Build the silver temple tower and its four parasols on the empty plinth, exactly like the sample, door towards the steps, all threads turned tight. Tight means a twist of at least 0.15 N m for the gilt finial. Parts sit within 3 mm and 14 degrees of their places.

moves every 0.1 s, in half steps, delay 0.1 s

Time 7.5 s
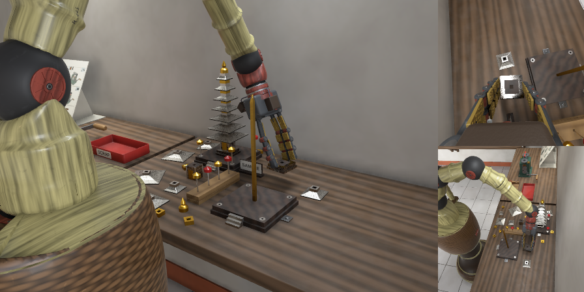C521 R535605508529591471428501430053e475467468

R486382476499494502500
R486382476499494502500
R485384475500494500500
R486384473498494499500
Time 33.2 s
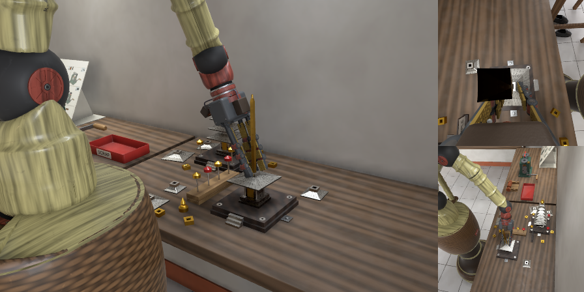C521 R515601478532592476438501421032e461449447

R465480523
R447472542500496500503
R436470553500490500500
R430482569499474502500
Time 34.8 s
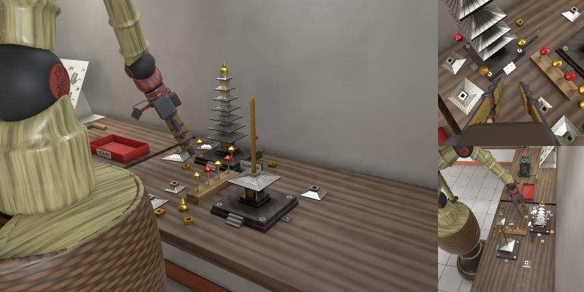C521 R467610539539591513534499406035e435461471

R489532517502488501500e499530530
R497520503e500520518
Re501512508
hold
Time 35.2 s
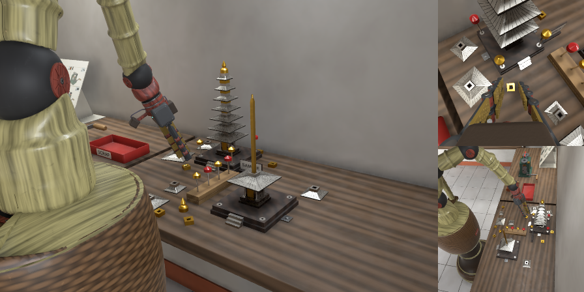C521 R465616543537591516541499409035e434464475

hold
R503512497502498501500
R501526498
R501532498501498498500
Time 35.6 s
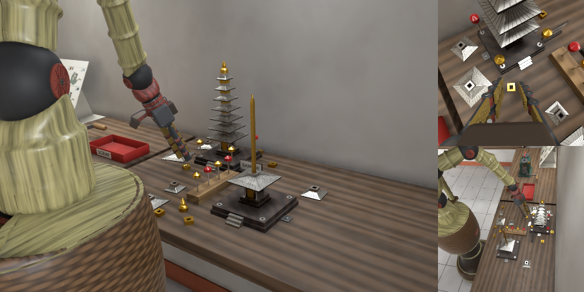C521 R465617544537591517542500409035e435465475

R500526500503498500465
R500516497
R501504496
hold
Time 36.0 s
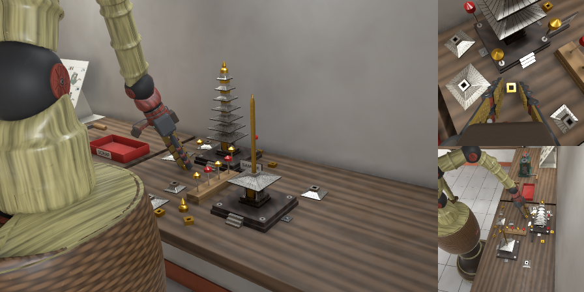C521 R465623544537591518543501410035e435470476

hold
hold
hold
hold
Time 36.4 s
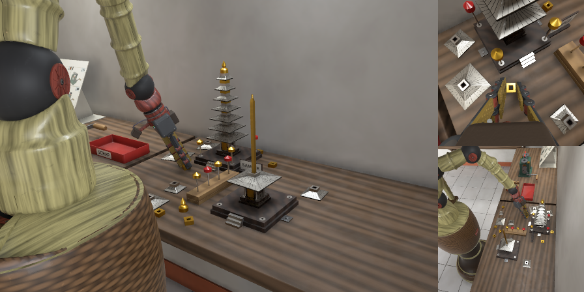C521 R465623544536591518543501410022e435470476

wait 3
R500496497
hold
hold
R500476497
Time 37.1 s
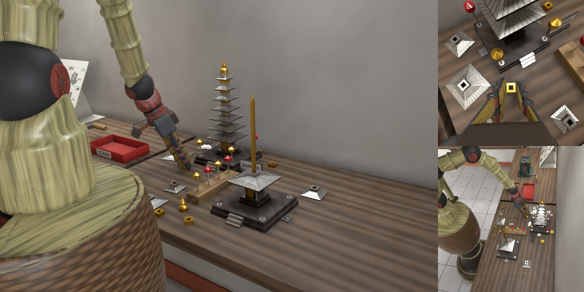C521 R465623544536591518543501410021e435470476

R502454494
R512426482500508500500
R525414463500518500500
R535408454500526500500
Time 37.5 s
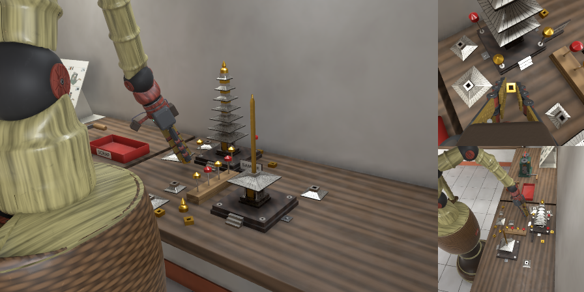C521 R466615542537591518541501409021e435463472

R541412443497532500500
R545412439497534500500
R545414439498534499500
R545414439498534499500
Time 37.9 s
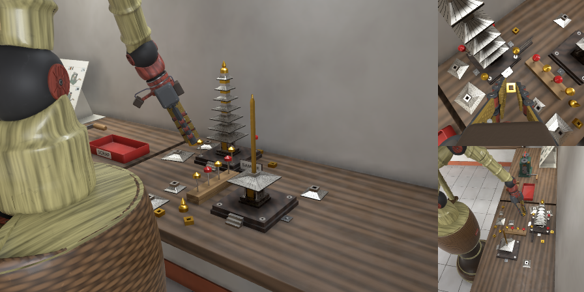C521 R474597532539591510522501402021e437450461

R545412439498534499500
R545412439499534502500
R545412439499534502500
R545412439497534500500
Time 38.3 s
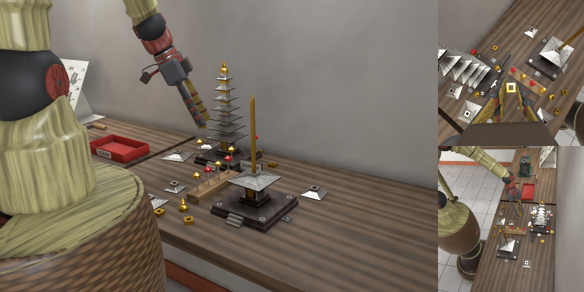C521 R484577518540592500496502400021e439438445

R547412440498534499500
R545412439498534499500
R545414439498534499500
R549418434498532499500
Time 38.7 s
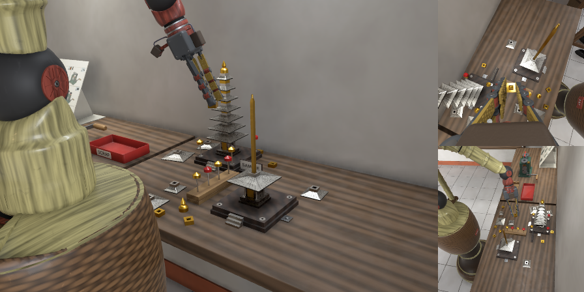C521 R492562508539592492475502403021e440432435

R554428428498532499500
R559442422498530499500
R561456416497528500500
R562472419498524499500
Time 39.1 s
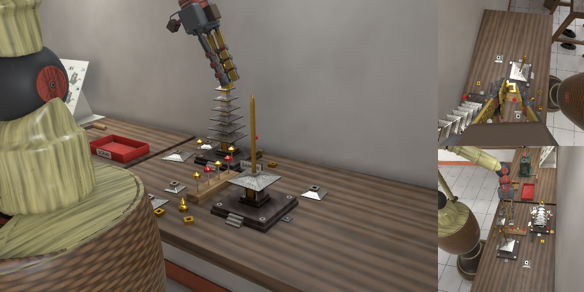C521 R503548494536592483455502411021e440427425

R555484426498520499500
R541492443498514499500
R529496462498510499500
R514498480
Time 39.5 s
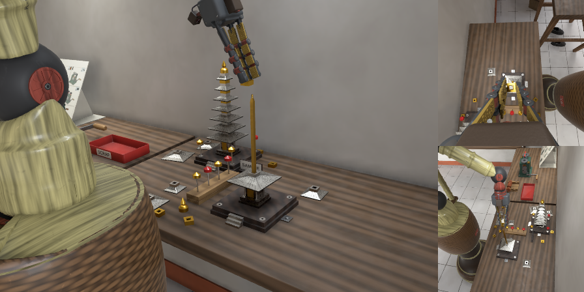C521 R514544479533592478442501418021e441426419

hold
R500498497
hold
hold
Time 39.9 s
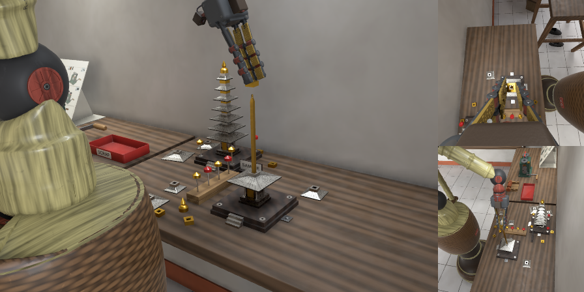C521 R515544477533591477441501419021e441426419

hold
R500514497
R501530498
R501536498
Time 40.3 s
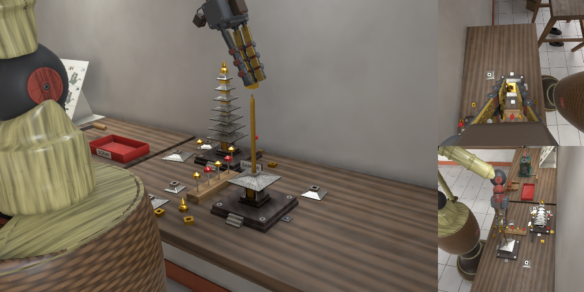C521 R515546477533591477441501419021e442426420

R500530497
R498528496
R498532496
R500550497
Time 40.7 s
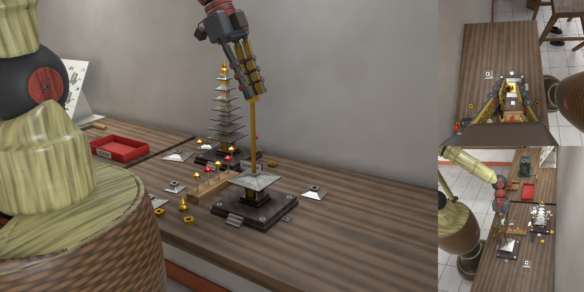C521 R515554477533591477441501420021e444428423

R501572498
R501588498
R500598497
R500600497
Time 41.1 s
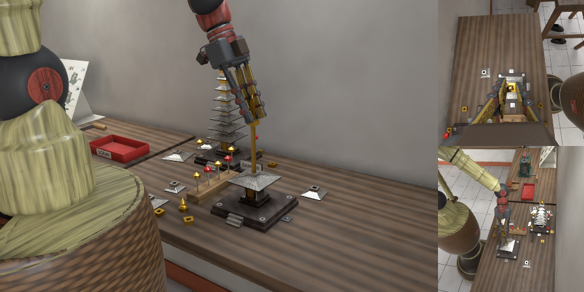C521 R515573477533591476440500420021e451435432

R501598498
R500590497
R500580497
R500558497
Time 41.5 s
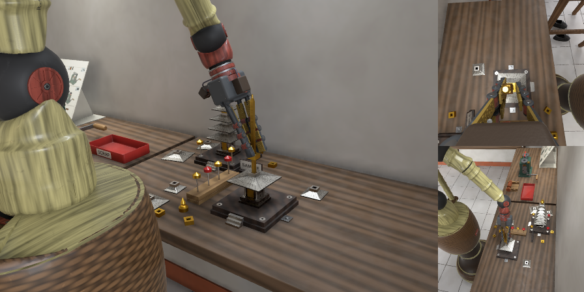C521 R515592477533591476440500420021e457444442

R500534497503500500511
R500514497
hold
R500498500
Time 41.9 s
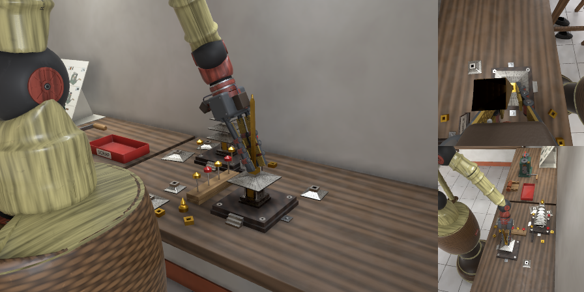C521 R515597477533591477440501420021e459447444

hold
R501498498
hold
hold
hold
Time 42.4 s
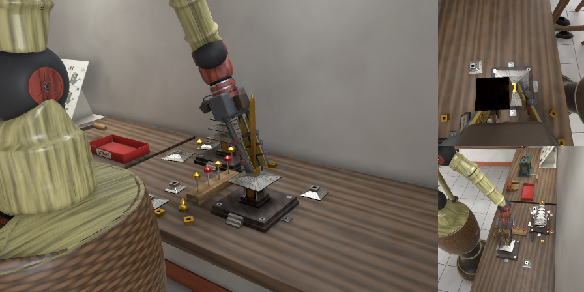C521 R515598477533592477440501420032e459447444

R485488509
R467480522500500500503
R448472538
R438472547500498500500
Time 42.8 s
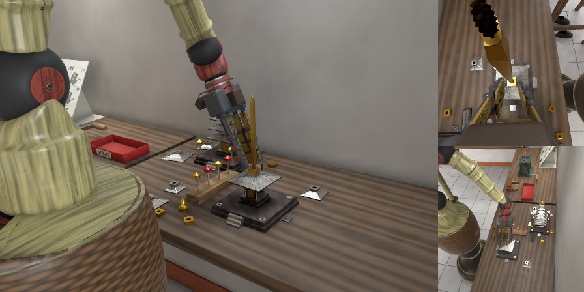C521 R509594482533591477440501420032e455446445

R432480564500496500500
R429492574499494502500
R430500582499492502500
R429502584500492503500
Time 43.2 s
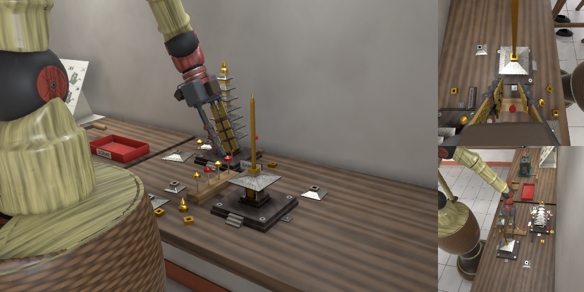C521 R497592495534591477443501418035e449446449

R429502584502494501500
R430502582502494501500
R432504584500492503500
R436506587500492503500
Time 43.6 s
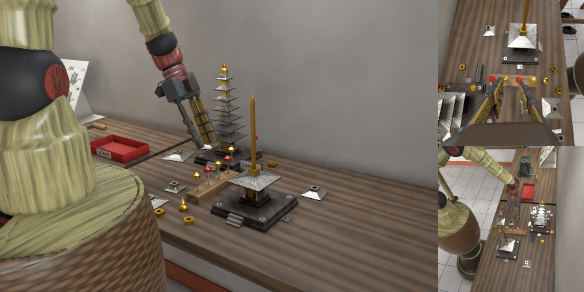C521 R482593513536591479447501415035e443450459

R441512588502492501500
R446514591502492501500
R451518592502492501500
R455520595502492501500
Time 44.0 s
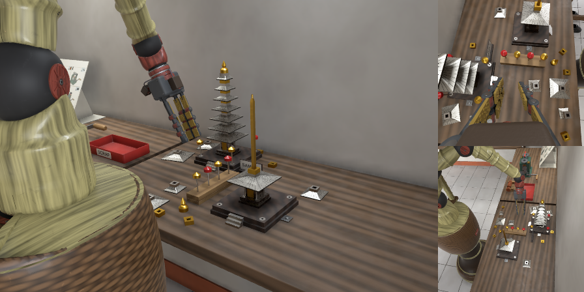C521 R468597535536591481453500412035e436459473

R460524596502492501500
R466526599502492501500
R467528597502492501500
R468528596503492500500
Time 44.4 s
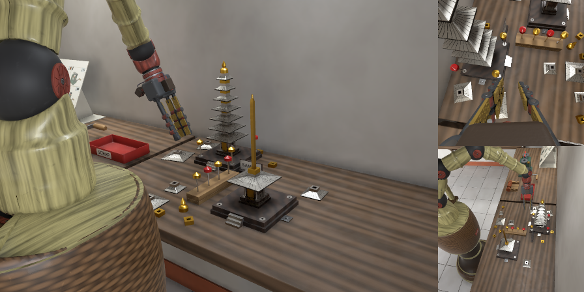C521 R460603556537591482457499409035e432472486

R472532585503492500500
R476534571503494500500
R487534541
R496530517
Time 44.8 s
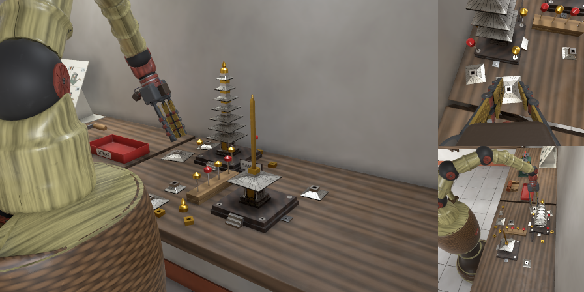C521 R455610570538591483461499408035e429483494

R502516501503498503500
Re500506516
hold
hold
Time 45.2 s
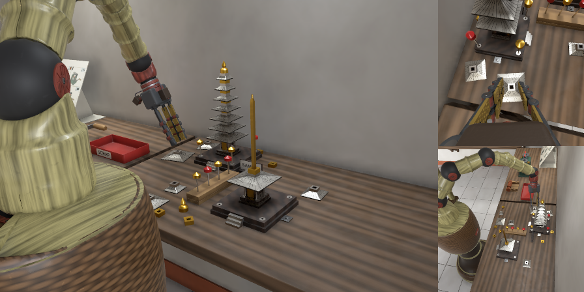C521 R455613571537592484462500408035e429486496

R500514497501498498500
R500528497
R499536494
R500530497500498500465
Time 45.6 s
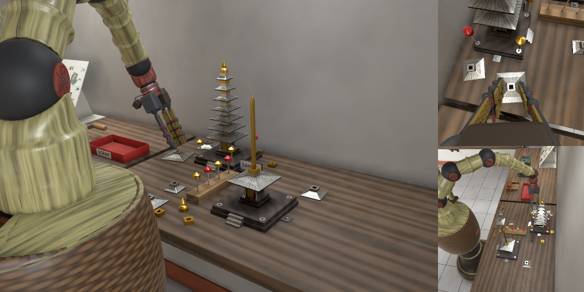C521 R455617571538591485462500407035e429488497

R500518497
hold
hold
hold
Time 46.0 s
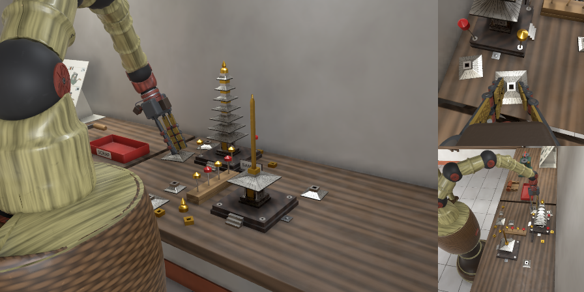C521 R455621571538591485463500407032e429491498

R500498497
hold
hold
hold
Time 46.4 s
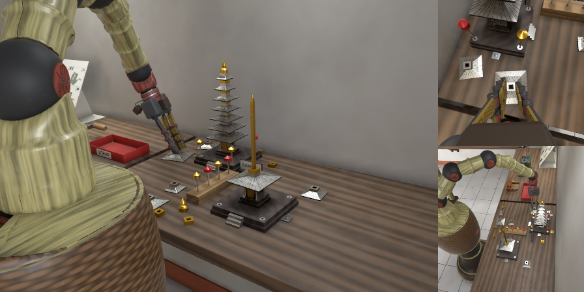C521 R455621571538591485463500407019e429491498

R501478496
R501454496
R504420493
R508402484
